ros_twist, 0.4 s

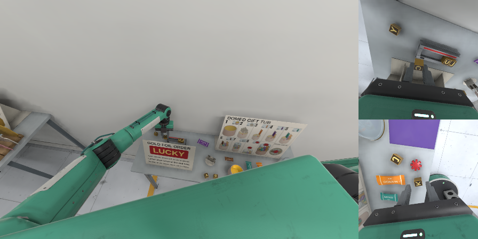R 166 -561 59, 0 -1 -100, -100 9 0, 40. L 587 -36 93, -22 6 -97, -26 -97 0, 23. Base. Camera 127 -21 874, 59 -14 -80, -24 -97 0

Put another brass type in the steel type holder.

right_twist: {linear: {x: 0.000, y: 0.000, z: 0.000}, angular: {x: 0.00, y: 0.00, z: 0.00}}
right_gripper: {position: 0.040}
left_twist: {linear: {x: -0.019, y: -0.070, z: 0.010}, angular: {x: 0.05, y: 0.03, z: -1.82}}
left_gripper: {position: 0.000}
cmd_vel: {linear: {x: 0.000, y: 0.000}, angular: {z: 0.000}}
